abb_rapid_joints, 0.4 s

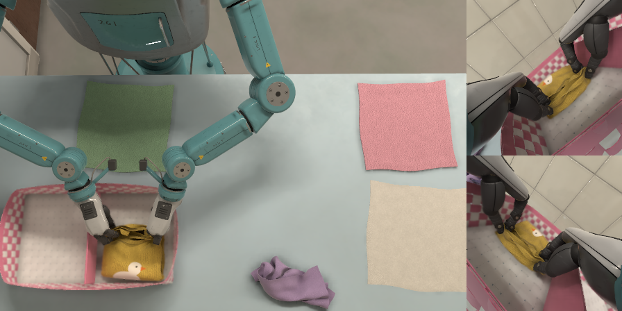R joints 84 26 -101 88 15 -43 90, 639 -52 811, 29 19 -94, 92 20 32, 0, tips 17 35 125, 22 52 126, 6 49 126. L joints 65 27 -74 88 14 -49 65, 639 60 810, 29 -18 -94, -93 19 -32, 0, tips 15 -39 125, 22 -49 125, 6 -48 124. Torso joints 242. Base. Camera 731 261 2042, -23 0 -97, 0 100 0
T_ROB_R: MoveAbsJ [84.0,26.5,-101.0,87.6,15.0,-43.4,89.5], vmax, fine, tool0;
T_ROB_R: g_MoveTo 0.4;
T_ROB_R: Set_thumb [16.9,35.0,125.2];
T_ROB_R: Set_index [21.7,51.6,126.0];
T_ROB_R: Set_middle [5.7,49.2,126.0];
T_ROB_L: MoveAbsJ [65.0,26.6,-73.5,88.2,13.9,-48.7,65.5], vmax, fine, tool0;
T_ROB_L: g_MoveTo 0.0;
T_ROB_L: Set_thumb [14.5,-38.6,124.6];
T_ROB_L: Set_index [21.6,-49.4,125.4];
T_ROB_L: Set_middle [5.5,-47.8,123.9];
Set_torso [241.8];
Set_base [0.0,0.0,0.0];

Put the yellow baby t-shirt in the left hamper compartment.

T_ROB_R: MoveAbsJ [83.2,25.9,-100.5,85.6,13.0,-42.1,90.3], vmax, fine, tool0;
T_ROB_R: g_MoveTo 0.0;
T_ROB_R: Set_thumb [19.4,69.1,109.6];
T_ROB_R: Set_index [18.2,29.2,115.2];
T_ROB_R: Set_middle [4.9,37.4,119.1];
T_ROB_L: MoveAbsJ [65.6,26.2,-74.4,86.4,13.1,-46.6,66.7], vmax, fine, tool0;
T_ROB_L: Set_thumb [19.4,-71.0,108.4];
T_ROB_L: Set_index [18.6,-28.5,114.7];
T_ROB_L: Set_middle [4.8,-40.1,119.1];
